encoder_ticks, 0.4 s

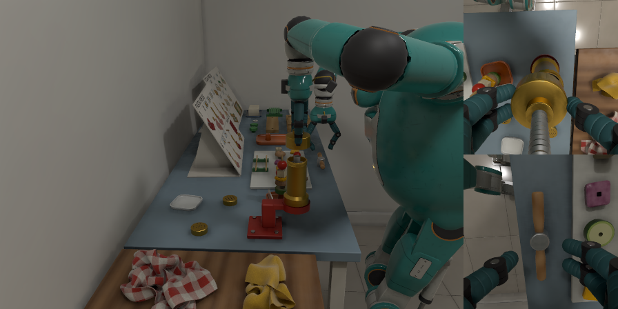R joints 72 67 -80 137 73 -78 77, 289 -189 81, 1 0 -100, 98 18 0, 46, tips 0 -33 146, 12 31 147, -12 31 147. L joints 79 85 -53 133 -74 93 164, 318 254 261, 0 -1 -100, -11 99 -1, 51, tips 0 34 145, 12 -33 146, -12 -34 146. Torso joints 484. Base. Camera 211 1127 544, 28 -89 -35, -96 -29 -4
2865,2814,1141,3605,2875,1160,2919,46,0,-33,146,12,31,147,-12,31,147,2949,3018,1443,3558,1204,3107,3911,51,0,34,145,12,-33,146,-12,-34,146,484,0,0,2048

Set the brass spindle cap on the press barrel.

2865,2814,1140,3605,2875,1160,2919,47,0,-34,145,12,31,147,-12,31,147,2934,3038,1441,3553,1199,3097,3909,36,0,9,137,12,-14,142,-12,-14,142,484,0,0,2048
